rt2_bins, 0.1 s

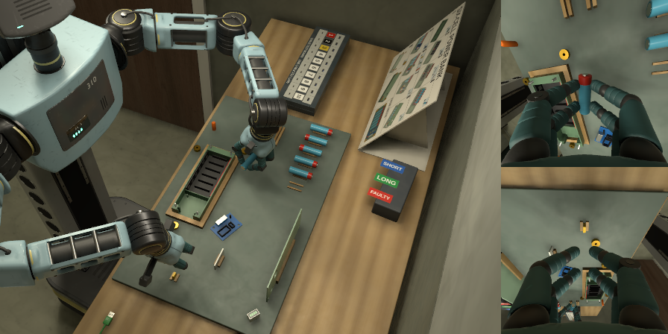R 458 -158 104, -5 31 -95, -99 -14 1, 12, tips 19 -14 131, 19 14 131, -19 14 131, -19 -14 131. L 469 180 85, -24 3 -97, 96 -11 -25, 12, tips 19 15 130, 19 -13 130, -19 -13 130, -19 14 130. Base. Camera 890 -574 1199, -29 52 -80, 87 49 0

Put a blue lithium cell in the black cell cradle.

0 128 128 128 128 128 128 228 128 128 128 128 128 128 128 128 128 128 128 128 118 126 128 131 132 92 255 128 128 128 128 128 128 128 128 128 128 128 128 128 128 128
